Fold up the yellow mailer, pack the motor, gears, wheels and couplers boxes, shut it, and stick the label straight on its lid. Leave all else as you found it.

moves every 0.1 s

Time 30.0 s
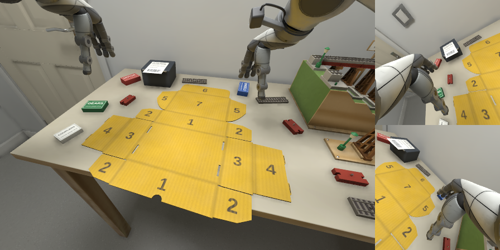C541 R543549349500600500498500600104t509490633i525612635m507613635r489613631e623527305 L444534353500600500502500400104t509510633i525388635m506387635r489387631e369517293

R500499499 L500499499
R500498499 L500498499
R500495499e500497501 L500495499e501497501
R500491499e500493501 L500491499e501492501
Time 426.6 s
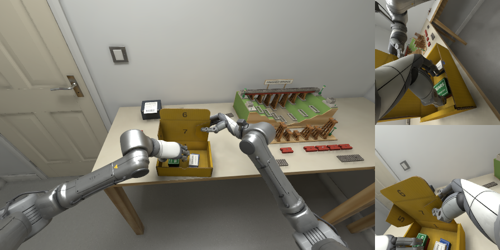C541 R517614375412548506502492600002t517543632i525561634m506562634r489566630e592635275 L485638353500591542401506488069t512491634i524406635m507406635r489405631e389615287

Rt491520491m500490496 L491472492511498499500t500501500
Rt491522490i497488495r500498500 L471482489497496497500
Rt491522490i498487495r500498499 L456489487487494496500t500498500i501503500m500503500r500503500
Rt491523489i498486494m499489495r500497499 L453490487485493495500t501494500i500506500m500507500r500507500
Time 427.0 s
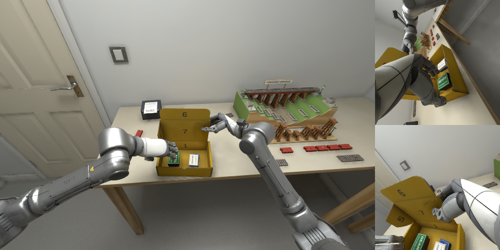C541 R517614376412548506502492600002t518543632i525561634m507561634r489564630e591635275 L474631349502592539402509483069t512492634i525407636m507406635r489406631e379611281

Rt491523489 L461487491485492495500t502491500i500509500m500510500r500510500
R500504499t491523489 L477481498485490495500t502490500i500511500m500511500r500511500
Rt491523489 L488477504486488495500t502490500i500511500m500511500r500511500
Rt491523489i497487495 L491476506487488495500t501491500i500505500m500505500r500505500
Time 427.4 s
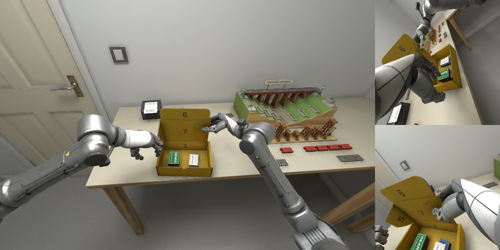C541 R517614376412548506502492600002t518543632i526560634m508561634r489563630e592635275 L462623347506598517408512464043t514479634i525421636m507421635r489420631e370602279

Rt491523489 L491476505487488495500t500497500i500505500m500505500r500505500
Rt491523489 L491476504487488496500t500497500
Rt491523489 L491476505487488496500m500502500
Rt491523489 L491476505487488495500t501489498i500507499m500503499e499489508
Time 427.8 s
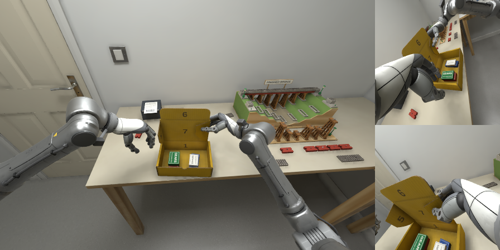C541 R517614376412548506502492600002t518543632i525560634m508561634r489563630e592635275 L458612348511599498417509445036t514476634i525424636m507424635r489423631e368595283

Rt491523489 L491476505488488495500t500499500i500500499m500501500
R500504499t491523489 L491477505488488495500i500499500m500500501
Rt491523490 L494477510488488494500m500499501
Rt491523490r500498499 L500476521489487493500m500499500
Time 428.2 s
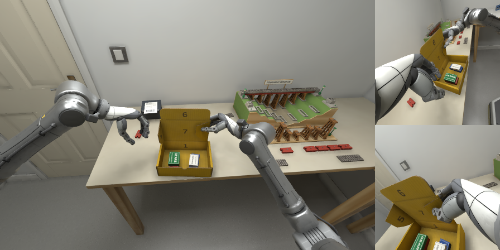C541 R517614376412548506502492600002t518543632i525560634m508561634r489563630e592635275 L455602352522596483429504430034t514475634i525424635m507424636r489423631e367590286

Rt491523490 L505476529491487492500
Rt491524489m498488495 L506476532492487491500
Rt491524489 L506476532492487491500
Rt491524489 L506477531492486491500
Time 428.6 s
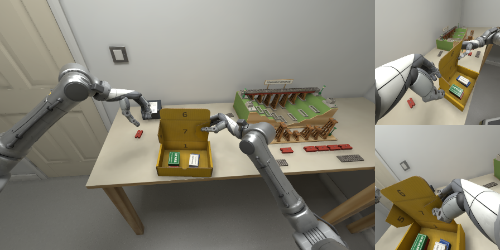C541 R517614376412548506502492600002t517543632i525560634m507561634r489562630e592635275 L458592364536590477443502418035t514475634i525424635m507424635r489423631e373587295

Rt491524489m499488494 L511479531493486491500
Rt491524489 L521483530495486491500
Rt491524489 L531487529497486491500
Rt491525489 L537490529498486492500
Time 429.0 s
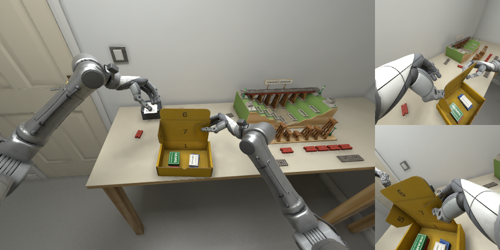C541 R517614376412548506502492600002t517543632i525560634m506561634r489562629e592635275 L469584380555581479464500407035t514475634i525424635m507424635r489423631e381586304

Rt491525489 L540493528498485492500
Rt491525489 L541496526499485492500
Rt491525489 L542502519501487494500
Rt491525489 L543511508503488497500
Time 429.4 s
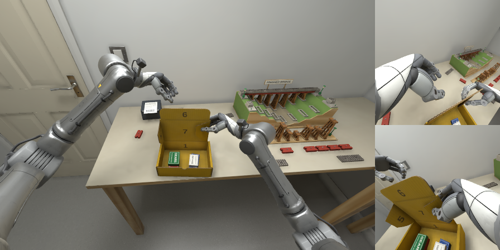C541 R517614375412548506502492600002t517543632i525560634m506561634r489562629e592635275 L487583390566574490483501401035t514475634i525424635m507424635r489423631e395590312

Rt491525489 L544519501504489499500
Rt491525488 L545521499505489499500
Rt491525488 L537517498505491500500
Rt491525488 L519509498
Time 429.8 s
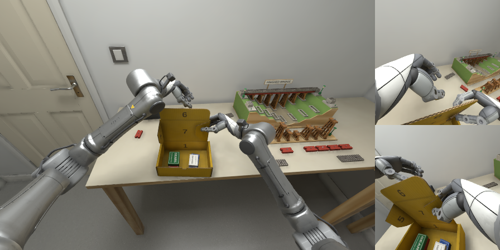C541 R517614375412548506502492600002t517543632i525560634m506561634r489562630e591635275 L503591390567574503497507400035t514475634i525424635m507424635r489423631e409600313

Rt491525488 L505503498501499500500
Rt491525489 L499500499
Rt491525489
Rt491525489
Rt491525488
Rt491525488 L499499499
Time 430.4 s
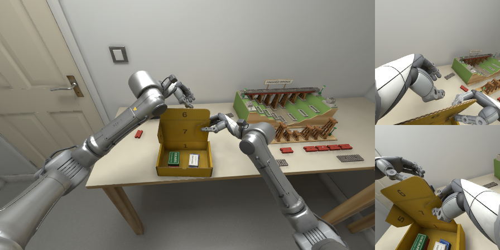C541 R517614375412548506502492600002t517543632i525560634m506561634r489562630e591635275 L504591391567574504498507400035t514475634i525424635m507424635r489423631e410601313

Rt491525488
Rt491525488 L499500499
Rt491525488
Rt491525488
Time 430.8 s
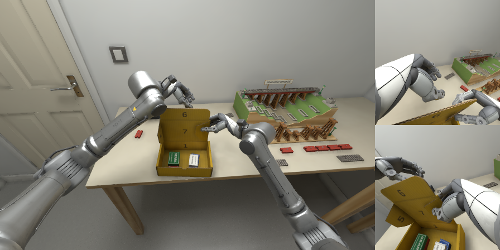C541 R517614375412548506502492600002t517543632i525560634m506561634r489562630e591635275 L503591390567574504498507400035t514475634i525424635m507424635r489423631e410601313

Rt491525488 L500499498
Rt491525488r500498499 L500495483502500500500
Rt491525488 L499492466505500500500t500501500i500499500m500499500r500499500
Rt491525488 L499497461
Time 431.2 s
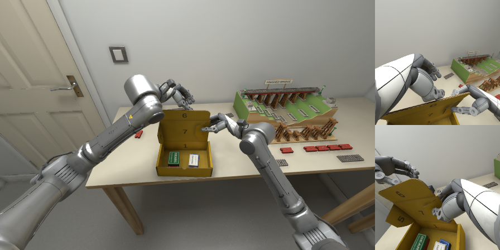C541 R517614375412548506502492600002t517542632i525559634m506560634r489562629e591635275 L503589381567574507498512401034t515473634i525423635m507423635r489423631e408604310

Rt491525488 L500506465500501500500
Rt491527488i498490496 L500514476495501500500t499506500i500497500m500498500r500497500
Rt492528487 L500518485492501500500t499506500i500499500m499500500r499500500
Rt492529487i498493497 L500522492489500500500t498510500i500497500m500497500r500497500
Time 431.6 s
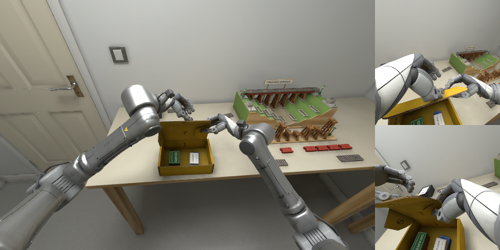C541 R517615375412548505502492600003t517539633i525556633m506560634r489565630e591635275 L503595372567574501498504400032t515470633i525421635m506422635r489421631e406609306

Rt492529487i498494497 L501524496487500500500t498514501i500497500m500497500r500497500
Rt492530487i499495498r500495498 L501517498491501501500t497517501
Rt492531486 L501509498t497518501m500498500
Rt492532485i500498499r500493497 Lt497519501
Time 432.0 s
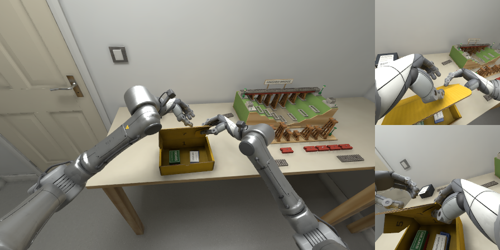C541 R517616375412548505501492600004t516537634i524554632m506560634r490567631e591635274 L503600371567574493497493400040t515474633i525418635m506419635r489418631e406609305

Rt492533485 Lt497519502
Rt492533485i500499500 Lt497519502
Rt492533485 Lt497519502
Rt492533485i500500501 L500502497500500500500t497519501
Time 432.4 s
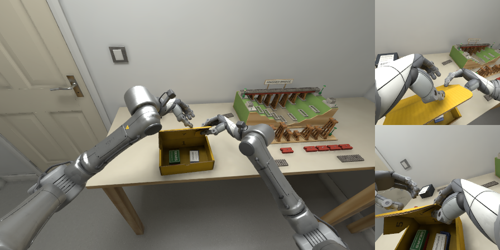C541 R517616375412548505501492600005t516536634i524554632m506560634r490567631e592635274 L503600371567574493498493400043t514477634i525418635m506418635r489418631e406609305

Rt492534485i500501500
Rt493537482i499499499m499488493 L500501497501499500500t497518500
R501498501t494539481i498488493m500489494r500494497 L501496495505495501500t497518500
R501500501t494540481 L501491491508491501500
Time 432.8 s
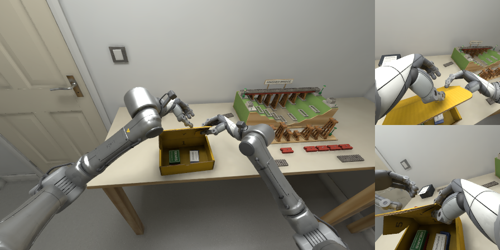C541 R517616375412548505501492600003t516536634i525552631m507560634r490567630e592635273 L503598371567575501503498400046t514480634i525418635m506418635r489418631e407610305

R501501500t494540481i498491495 L502490489508492501500t497518500
R501501500t494539480i496493496m498491495 L503491488507494500500
R501502501t494539481m498491496 L505492488505497500500t498513500
R500502501t494539481r499494498 L505496488504499500500t498510500
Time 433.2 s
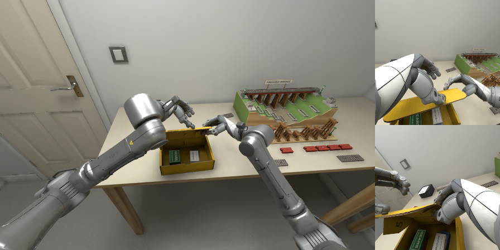C541 R517617375412548505501492600003t516537634i524552631m508560634r491568630e592635274 L504594367566574513511507401052t512486634i525418635m506418635r489418631e409613304

R500502500t494539481m499489495 L504502489504500501500t499508500
Rt494539481m498490495 L503507490505500501500t499506500
Rt494539481 L502510491505500501500t499505500
Rt494539481 L502510491505501500500t499504500
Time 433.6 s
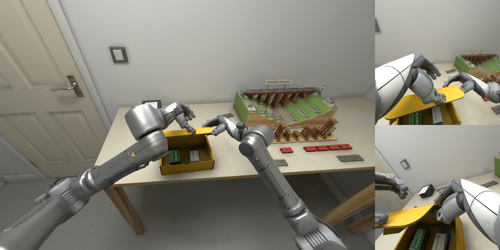C541 R517617375412548505501492600004t516537634i524552631m507561635r491568630e592635274 L504597364565574518511514402051t513485635i525418635m506418635r489418631e409616301

Rt494539481m499489494 L502511492505501500500t499504500
Rt494539481i498492496 L502512494504500501500t499504500
Rt494539481r499493497 L502513495503500501500t499503500e497508491
Rt494539481m499489495 L501511496503500500500
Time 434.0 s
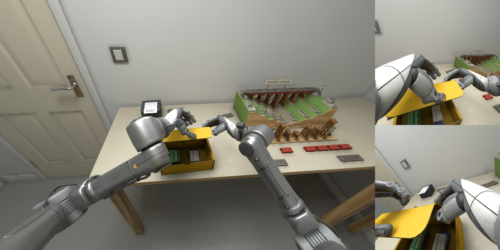C541 R517617375412548505501492600004t516537634i524552631m508561634r491568630e592635274 L505601361565573522511520403049t513483634i525418635m506418635r489418631e408620296

Rt494539481 L500507498502500500500t500503500
Rt494539481m498490495 Lt500503500
Rt494539481r499494498 L501502500t500502500
Rt494539481
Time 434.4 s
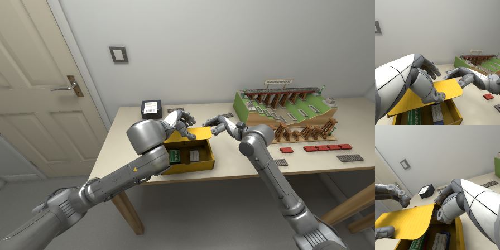C541 R517617375412548505501492600004t516537634i524553631m507561635r490568630e592635274 L505602361565572523511521403047t513481634i525418635m506418635r489418631e408622294

Rt494539481m499489495
Rt494538481i498492496m499488494 L501502500t500502500
Rt494538481 L501505502502500501500
Rt494538481 L501508503
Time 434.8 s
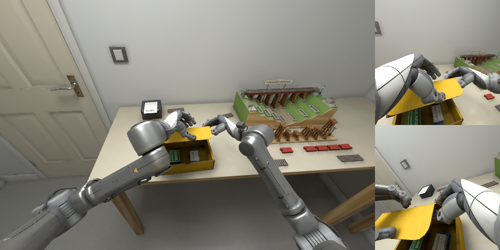C541 R517617376412548505501491600004t516537634i523553632m507561635r490568630e592635274 L505603361564573524511522403047t513482634i525418635m506418635r489418631e408622294

Rt494538481 L501509504502499500500
Rt494538481 L501508504t500500501
Rt494538481 L501507504
Rt494538481 L500506505t500496500i500502500m500501500r500499500
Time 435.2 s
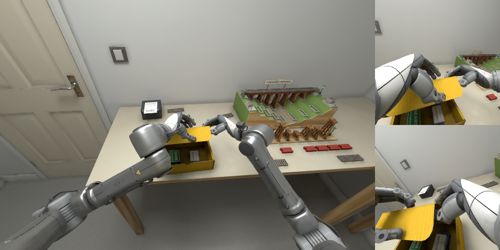C541 R517616376412548505501491600004t516538634i523554632m507561635r490568630e592635274 L505606363565572525512523403049t513483635i525418635m506418635r489418631e408623292

Rt494538481 L500506505500500500500t501490498i500504499m500502499r500501500
Rt494538481 L500505505499500500500t501491499i500503500
Rt494537481i499490495 Lt500494499i500503500m500502500r500501500
Rt494537481 L500502502t500498500i500501500
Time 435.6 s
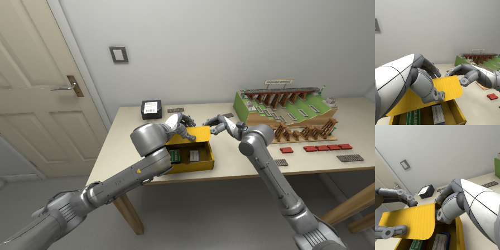C541 R517616376412548506502491600004t517538633i523554632m507561635r490568630e592635274 L505607364565572524511522403042t514479634i525422635m506420635r489418631e408623292

Rt494537481
Rt494537482i499491496r499493497 Lm500502500
Rt493535483i499492496m499489495
Rt492532486i499494498m499490496r500494498 L500501502499500500500t500499500i500499500m500501500
Rt491529487i499496498m499491496 L500501502497500500500t500499500r500502500
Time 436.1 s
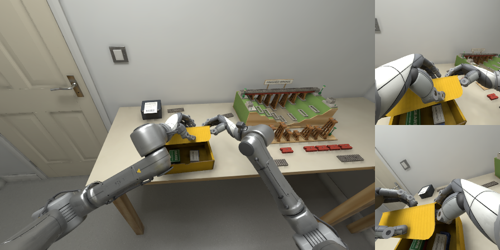C541 R517616376412548506502491600004t517538633i524554632m507562635r490569630e591635274 L505607364565572524511521403042t514479634i525422635m507420635r489418631e408623292

Rt491527488i499497499r500495498 L499501502497500500500i500498500r500503500
Rt491526489m500492496r499495498 L499501502497500500500t500498500i500500501r499500500
Rt492525490i499497499 L499502502497500500500t500494499i500502500m500502499r500501500
Rt492523491i500498499m499492497r499496499 L499502502497501500500t501484497i499508499m500504499r500502500
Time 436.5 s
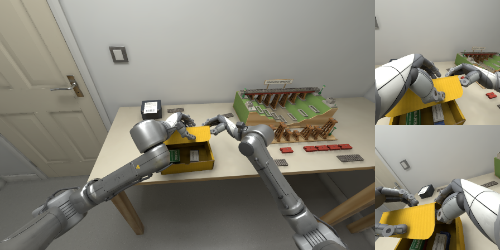C541 R517617376412548506502492600004t517538633i524555633m508562635r490569630e591635274 L505608365565573520511517402042t514480634i525422636m507421635r489418631e408622294

Rt492521492i500499499m499494498 Lt502475494i499512497m500507498
R500502500t494514496i500499500m499496499r499498499 L499502501t502478495r500503500
R500501500t498504499m500499499r500499500 Lt501486497m500507499
R500500500t500500499i500501501m501501500r500501500 L499503501t499497500i500504500m500505500
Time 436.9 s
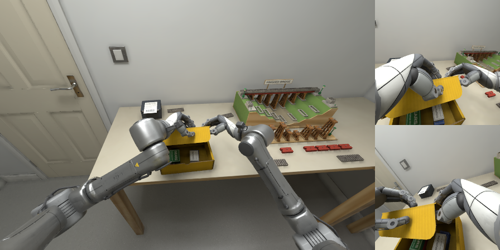C541 R517617376412548505502492600006t516537634i524555633m508562635r490570630e591635274 L504608365565573518510515402022t516464631i524428634m507424635r489420631e407622294

Rt500500499i500501500 Lt499501501i500502500m500504500
R500499500500500500500t500502499 Lt499504501i500499501m499502500
R500499500503499500500 L500503500t499504501r500501500
R501500500506498500500t500500499i500503500m500503500r500503500 L500503500t499505501i500498501m499500500
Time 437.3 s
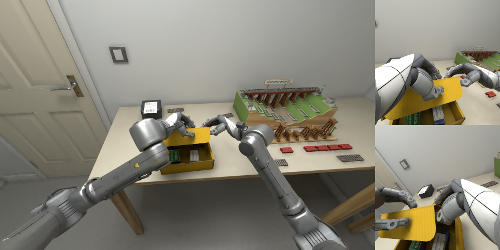C541 R517617376412548506501491600009t516534634i524556633m508563635r490570630e592635274 L504608365565573518510515402024t516467632i524429635m506426635r489421631e408622293

R502501499510495500500t500498499i500508501m499506500r500505500 L500504500499499500500t499505501i500497500m500499500
R502503499514493500500t500499500i500507501m499504500r500504500 L500505501t499506501i500496500m500498500
R503504500516493500500t500498500i501508502m499505500r499505501 L499505501499500500500t499507501i500495500m500497500
R503504500516492500500t500498500i501507501m499504500r499504501 L499505501t499506501m500498500
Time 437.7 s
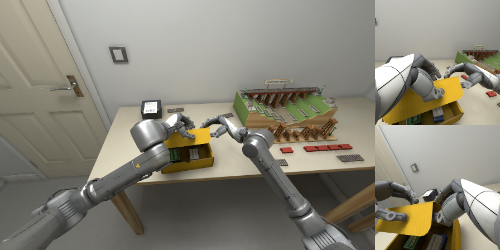C541 R518618376412547507492472596019t515531634i524564634m508568635r490575630e597634272 L504610365566573518511514402032t515472633i524424635m506424635r489422631e408622293

R503504499516492500500t500499500i501507501r499502501 L499505501499500500500t499505501
R504504499515493501500t500499501i500505501m499502501r499501500 L500505501498500500500t499504501
R507505501510496501500t500498501i500505501m500503501r500502500 L499505501
R512506502505499500500t500497500i500504500m500503500 L499505502499500500500
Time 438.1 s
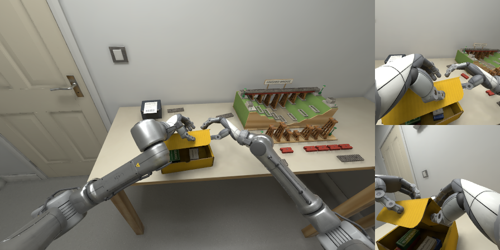C541 R520620376411545508484452586028t515527635i525571635m507572635r489578631e606628272 L504611365566574516511511401040t514478635i525423635m506423635r489422631e408623293

R522505506503500500500m500503500 L499505502499500500500t500499500
R532502510503499500500t500499500i500502500r500499500 L499504501499500500500
R539496514t500501500 Lt501497499
R539492514500500500500r500497500 Lt501496499
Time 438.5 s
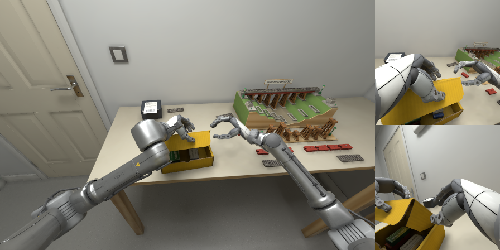C541 R533621381411545509483449584033t514526634i525574635m507575635r489579631e612624273 L504613366566574514511509401041t514479635i525423635m506423635r489422631e408623293

R524493508 Lt501496499
Rr500497500
Lt501491499i500503500m500502500r500501500
Lt501492499
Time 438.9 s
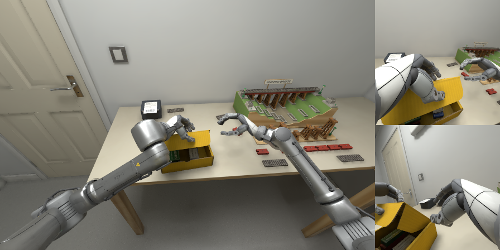C541 R540620383411545509484449585032t515527634i525575635m507575635r489576631e613622274 L504613365566574514511510401039t514478634i524423635m506423635r489421631e407623293

Lt501492499
Lt500493499i500502500
Lt500493499
Lt500493499
Lt500495500i500499500
Lt500496500r500501500
Lt500497500i500498500
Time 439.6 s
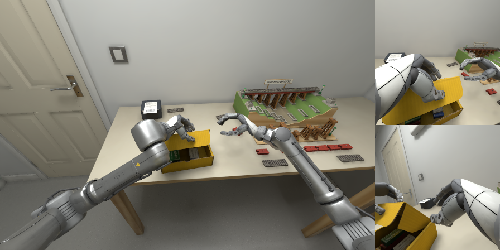C541 R539620383411545509484449585032t515527634i525575635m507575635r489575631e613622274 L504613366566574514511510401036t514477634i524425635m506424635r489420632e407623293

Lt500498499i500498500m500499500
L499501500501499500500
L499502500502498500500t500499500m501500500e500501499
L499503499502498501500t500495500i500502500m500501500
L499503499503499501500t501491499i500504500m500502500r500502499
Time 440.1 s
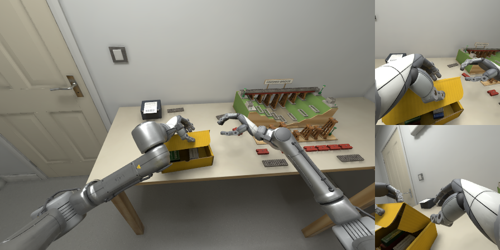C541 R539620383411545509484449585032t515527634i525575635m507575635r489575631e613622274 L504613365565574517513512401037t514478634i525424635m507424635r489421632e407623292

L499504500503498500500t501491499
L499503500503498500500t501491498m500502499r500502499
L499503499502498501500t501492498r500501500
L499504499502498501500t500493498m500503499
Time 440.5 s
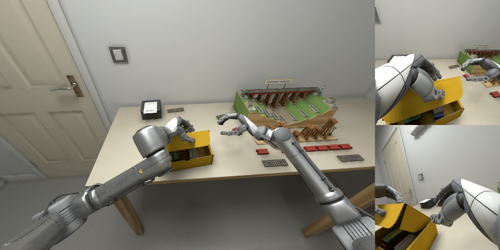C541 R539620383411545509484449585032t515527634i525575635m507575635r489575631e613622274 L504614365564574521515515402033t514475634i524428635m507424635r489420631e408625290

L498505499503498500500t500494499
L498505499504499500500t500493499r499501500
L499505499505499501500t500493499
L499506498505499501500t500493499
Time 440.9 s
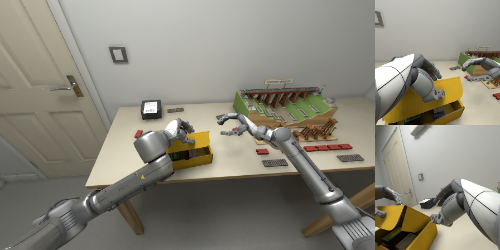C541 R539620383411545509484449585032t515527634i525575635m507575635r489575631e613622274 L504615365563573527516521404032t515474634i524428635m507424635r489419632e409627287

L500507498506500501500t500493499
L499506498506500501500t500493499
L499506498506500501500t500494499
L499507498506500501500t500494499
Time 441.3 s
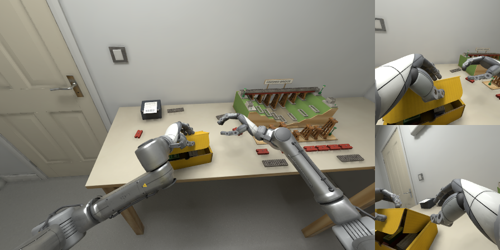C541 R539620383411545509484449585032t515527634i525575635m507575635r489575631e613622274 L504617364562571533516530406031t515473634i524428635m507424635r488419632e409630283

L500506497506500501500t500494499
L500506497506500501500t500494499
L500505498504500501500t500494499
Lt500495499
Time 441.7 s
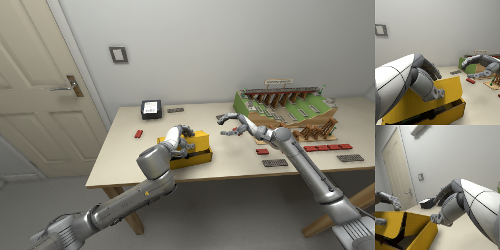C541 R539620383411545509484449585032t515527634i525575635m507575635r489575631e613622274 L504619363562569538516537408031t515473634i524428635m507424635r488419632e409633279

Lt500495499
L499501501t500494499
Lt500494499
Lt500494499
Lt500495499
R498500502503497497500t499497500i500504500m500504500r500504500 Lt500495499
R496501505506492492500t499493500i500507500m500507500r500507500 Lt500495499
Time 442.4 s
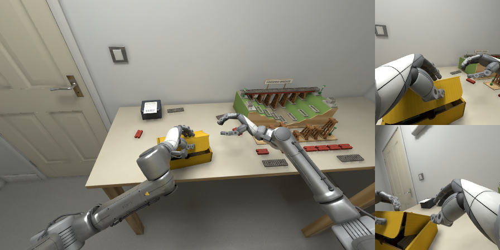C541 R539620383412546509481448583033t515526634i525575635m507575635r489576631e613622275 L504620363561569539516537409031t515473634i524428635m507424635r488419632e409633279

R495501508508489489500t498490500i500510500m500510500r500510500 Lt500495499
R495501509509488489500t498489500i500511500m500511500r500511500 Lt500494499
R495501508509488489500 Lt500494499
R495501507509488488500i500504500 Lt500494499
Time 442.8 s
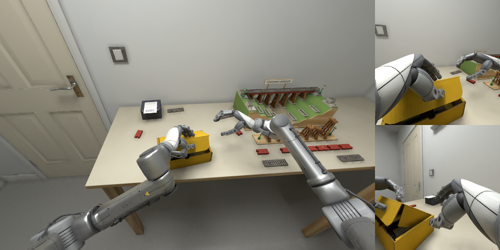C541 R538622386418557502462443573055t513516634i525586635m507586636r489587631e610617286 L504620363561569539516537409031t515473634i524428635m507424635r488419632e409633278

R496501507509488488500 Lt500495499
R495501507509488488500 Lt500495499
R495501507509488488500 Lt500495499
R495501508509488489500 Lt500495499
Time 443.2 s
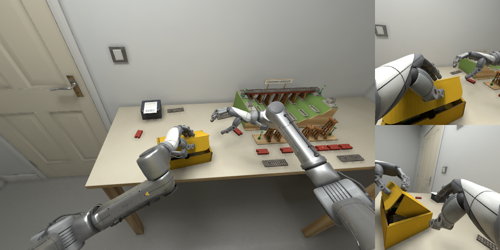C541 R536623390432573496437444553059t512513634i525588635m507589635r489589631e607611296 L504620363561569539516537409031t515473634i524428635m507424635r488419632e409633278

R495501507509488489500 Lt500495499
R495501507509489488500 Lt500495499
R495501507509489488500 Lt500495499
R494501507509488488500 Lt500495499
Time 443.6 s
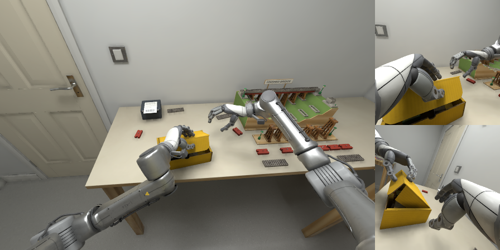C541 R535625394446584496420450533060t512513634i525588635m507589635r489589631e602603306 L504620363561569539516537409031t515473634i524428635m507424635r488419632e409633278

R494502506509488488500 Lt500495499
R494502506509488488500 Lt500495499
R495502506509489489500 Lt500495499
R495502507509489489500 Lt500495499
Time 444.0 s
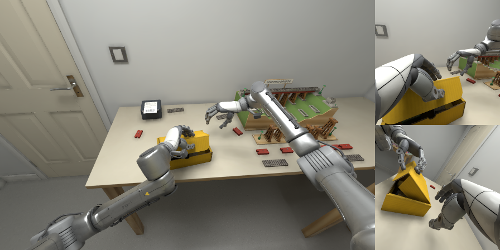C541 R534627397462592500408462511060t512513634i525588635m507589635r489589631e597596313 L504620363561569539516537409031t515473634i524428635m507424635r488419632e409633278

R493502506509489488500 Lt500495499
R488503506508490488500 Lt500495499
R477506507507493488500 Lt500495499
R463509507506498488500 Lt500495499
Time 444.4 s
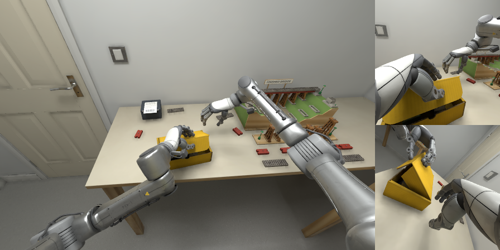C541 R529629401478597506403479493060t512513634i525588635m507589635r489589631e589591320 L504620363561569539516537409031t515473634i524428635m507424635r488419632e409633278

R453511507506501488500 Lt500495499
R451512507506501488500 Lt500495499
R455517500505501491500 Lt500495499
R462525490503501494500 Lt500495499
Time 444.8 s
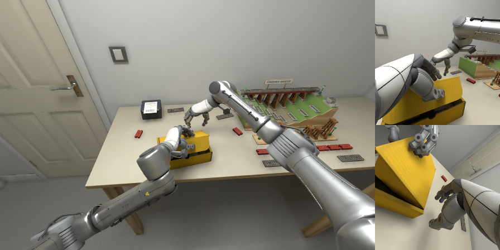C541 R512635404494599513400494493060t512513634i525588635m507589635r489589631e576591324 L504620363561569539516537409031t515473634i524428635m507424635r488419632e410633278

R477522485e492512495 Lt500495499
R492509485 Lt500495499
R502501489501501500500 Lt500495499
R503500494 Lt500495499
